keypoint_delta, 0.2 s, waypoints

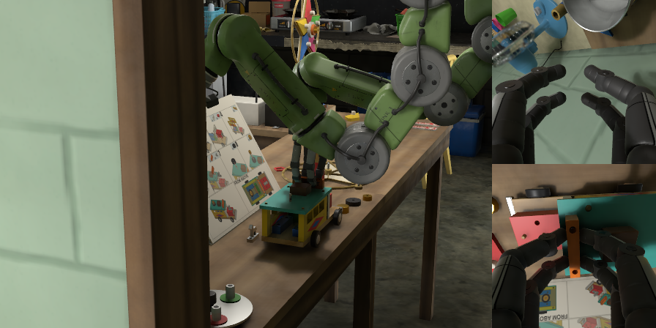R 143 553 1822, -3 100 -7, -43 -8 -90, 9, tips 19 -14 146, 18 12 146, -18 12 146, -18 -13 147. L -196 350 1454, -69 71 9, 43 52 -74, 19, tips 18 18 146, 18 -17 145, -18 -17 145, -18 17 145. Base. Camera 677, 0 27 96, 100 1 0

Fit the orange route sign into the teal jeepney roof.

R501502500501500504497499496t500500500i500500500m500501500r500500500 L525501527509506506512515489t500493498i500510497m500510497r500490497 B500500500
